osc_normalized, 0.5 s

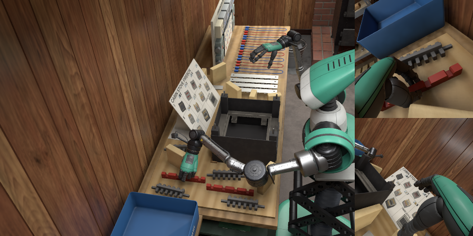R 362 -362 314, 47 33 -82, 68 46 57, 96, tips 15 -12 123, 21 106 124, 4 106 125, -13 107 122, -28 104 102. L 670 237 39, 24 -3 -97, 0 -100 3, 10, tips 15 -32 124, 24 -57 125, 6 -57 125, -10 -40 63, -21 -39 56. Base. Camera 258 1339 1360, 26 -73 -63, -96 -25 -11

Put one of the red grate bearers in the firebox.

[0.000, 0.000, 0.000, 0.000, 0.000, 0.000, -1.00, 0.000, 0.000, 0.000, 0.000, 0.000, 0.000, 0.000, 0.000, 0.000, 0.000, 0.000, 0.000, 0.000, 0.000, 0.000, -0.001, 0.004, 0.363, 0.000, 0.000, 0.000, 1.00, 0.000, 0.000, 0.000, 0.000, 0.000, 0.000, 0.000, 0.000, 0.000, 0.002, -0.004, -0.025, -0.004, -0.007, -0.017, 0.000, 0.000, 0.000]
